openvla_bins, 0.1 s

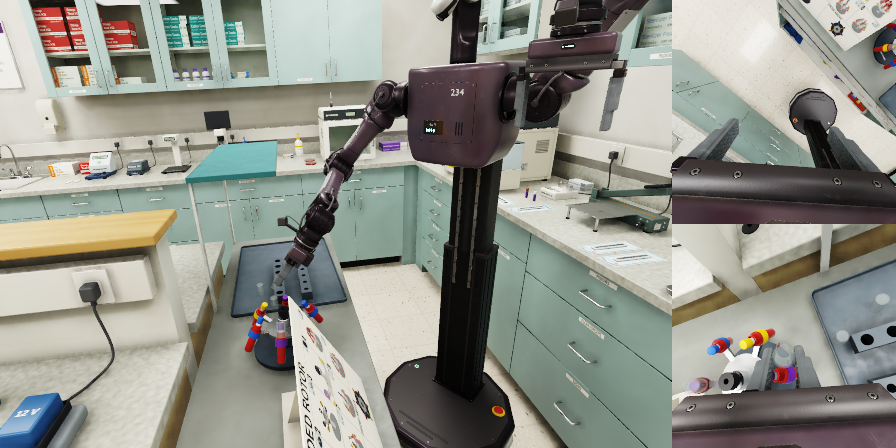R -162 158 1054, -57 81 16, 3 -17 98, 24. L 356 -164 580, 5 93 36, -72 -22 66, 110. Base. Camera 684, -5 -93 -36

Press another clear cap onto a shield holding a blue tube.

127 134 110 129 121 130 36 128 128 128 128 128 128 255 128 128 128
